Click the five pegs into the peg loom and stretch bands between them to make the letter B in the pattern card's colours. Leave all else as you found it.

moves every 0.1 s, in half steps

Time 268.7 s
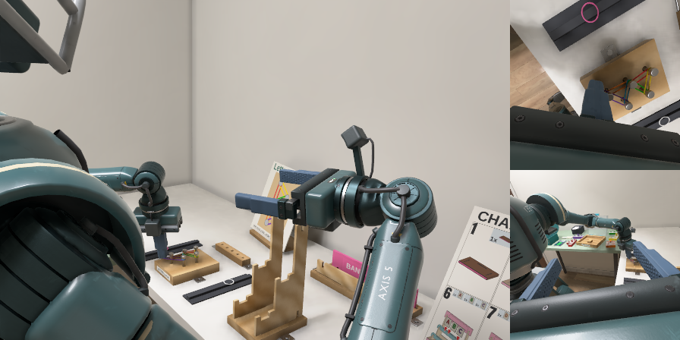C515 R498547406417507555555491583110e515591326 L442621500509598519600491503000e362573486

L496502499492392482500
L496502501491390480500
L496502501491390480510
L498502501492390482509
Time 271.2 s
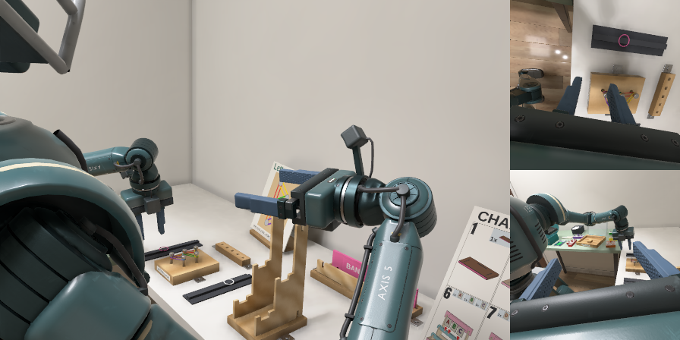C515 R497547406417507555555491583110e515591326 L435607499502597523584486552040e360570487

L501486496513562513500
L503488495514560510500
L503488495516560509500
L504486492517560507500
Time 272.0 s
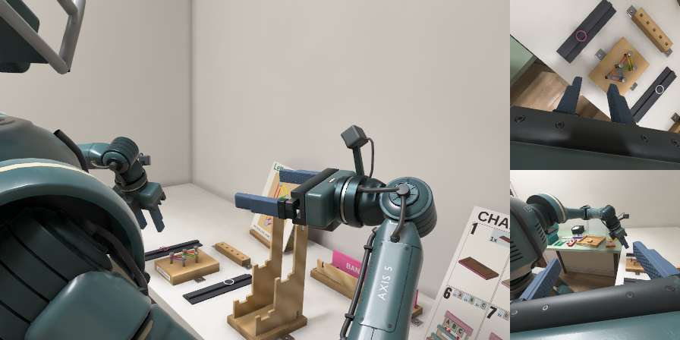C515 R497547406417507555555491583110e515591326 L436600496522589539590496457040e351560486

L508486491518558496500
L508488491515552495500
L504490494511538494500
L503494495505524496500
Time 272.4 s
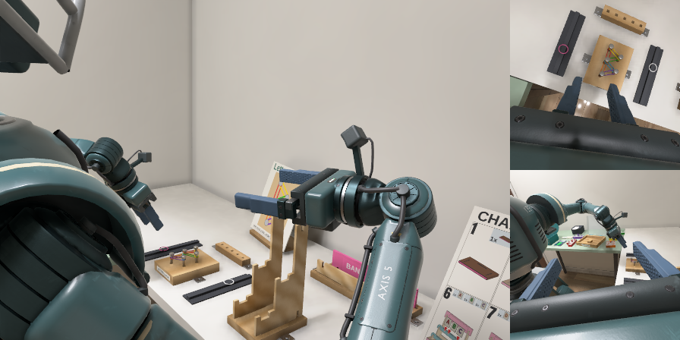C515 R497546406417507555555491583110e515591326 L438598495538584538571500429040e343548483

L501498497501512497500
hold
L500500500500500500500
hold
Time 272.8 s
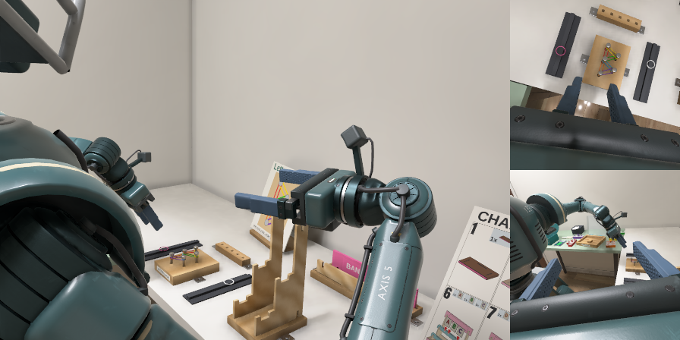C515 R497547406417507555555491583110e515591326 L438598494540584537568500427040e341546483

hold
hold
hold
hold
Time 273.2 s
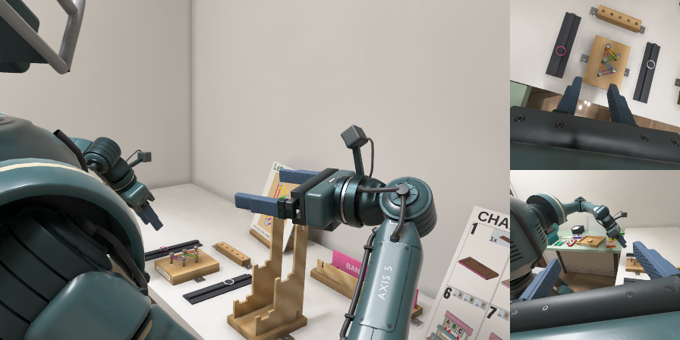C515 R497547406417507555555491583110e515591326 L438598494540584537568500427040e341546483

hold
hold
hold
hold
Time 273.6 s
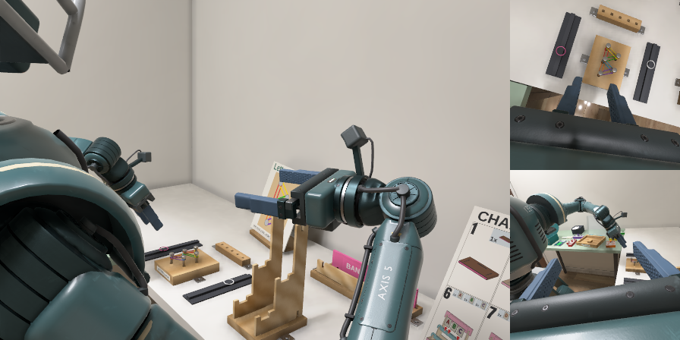C515 R497547406417507555555491583110e515591326 L438598495540584537568500427040e341546483

done
